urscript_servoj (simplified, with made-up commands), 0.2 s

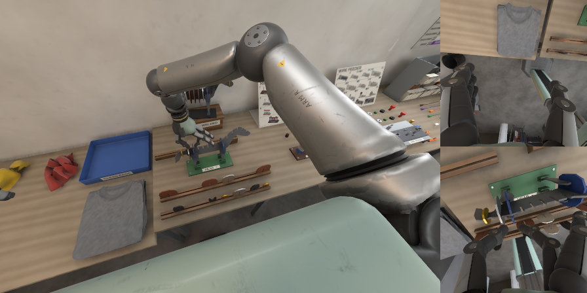R joints 105 -3 -123 71 -71 32 -98, 548 -6 222, -15 -10 -98, -17 -98 12, 18, tips 0 -19 145, 23 98 133, 0 17 146, -23 99 132. L joints 14 135 -4 125 -72 42 -146, 339 448 459, 0 0 -100, 0 -100 0, 126, tips 0 76 145, 23 -74 147, 0 -74 147, -23 -74 147. Torso joints 886. Base. Head -16 53. Camera 126 -15 754, 57 -17 -80, -28 -96 0
right: servoj([1.8378, -0.0586, -2.1406, 1.2344, -1.2400, 0.5502, -1.7057])
right: rq_move(218)
right: set_thumb([0.000, -0.019, 0.145])
right: set_index([0.023, 0.098, 0.133])
right: set_middle([0.000, 0.017, 0.146])
right: set_ring([-0.023, 0.099, 0.132])
left: servoj([0.2519, 2.3553, -0.0720, 2.1819, -1.2536, 0.7410, -2.5396])
left: rq_move(0)
left: set_thumb([0.000, 0.076, 0.145])
left: set_index([0.023, -0.074, 0.147])
left: set_middle([0.000, -0.074, 0.147])
left: set_ring([-0.023, -0.074, 0.147])
set_torso([0.886])
set_base([0.000, 0.000, 0.0000])
set_head([-0.2814, 0.9307])

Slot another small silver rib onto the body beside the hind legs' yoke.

right: servoj([1.7984, 0.1402, -2.0398, 1.4678, -1.2480, 0.4363, -1.4180])
right: rq_move(217)
right: set_index([0.023, 0.102, 0.130])
right: set_middle([0.000, 0.018, 0.147])
right: set_ring([-0.023, 0.103, 0.129])
left: servoj([0.2512, 2.3561, -0.0715, 2.1811, -1.2537, 0.7408, -2.5401])
set_base([0.000, 0.000, -0.0001])
set_head([-0.2788, 0.9303])
